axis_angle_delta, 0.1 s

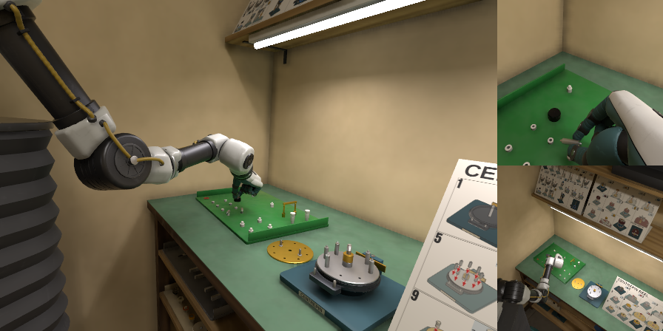R 607 -267 60, 21 46 -86, 95 -30 8, 0, tips 15 38 124, 16 57 125, 6 44 69, -10 41 61, -21 40 55. Base. Camera -167 -672 323, 89 42 -19, 44 -90 4

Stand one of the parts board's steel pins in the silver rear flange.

position: 0.1 0.1 0.1; rotation: -0.99 0.07 0.08 10.2; thumb: 0.0 0.4 -0.1; index: 0.1 -0.4 -0.1; middle: 0.0 0.0 0.0; ring: 0.0 0.0 0.0; little: 0.0 0.0 0.0
base: 0.0 0.0 0.0
